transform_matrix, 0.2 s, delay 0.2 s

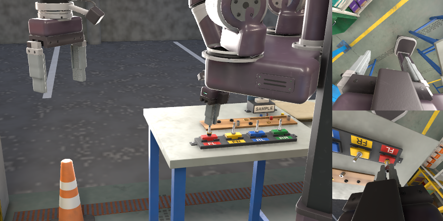R 283 -193 85, 11 0 -99, 29 96 4, 12. L 324 433 358, 0 0 -100, 0 -100 0, 94. Base. Camera -262 970 562, 50 -80 -33, -85 -53 1
right matrix: -0.950 0.291 0.115 0.283 0.293 0.956 0.004 -0.193 -0.108 0.037 -0.993 0.085; gripper: 0.012
left matrix: 1.000 0.000 -0.001 0.324 0.000 -1.000 0.000 0.433 -0.001 0.000 -1.000 0.358; gripper: 0.094
base: 0.000 0.000 0.000

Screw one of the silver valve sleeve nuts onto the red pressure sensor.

right matrix: -0.951 0.291 0.103 0.283 0.294 0.956 0.006 -0.193 -0.096 0.036 -0.995 0.076; gripper: 0.000
left matrix: 1.000 0.000 -0.001 0.324 0.000 -1.000 0.000 0.433 -0.001 0.000 -1.000 0.357
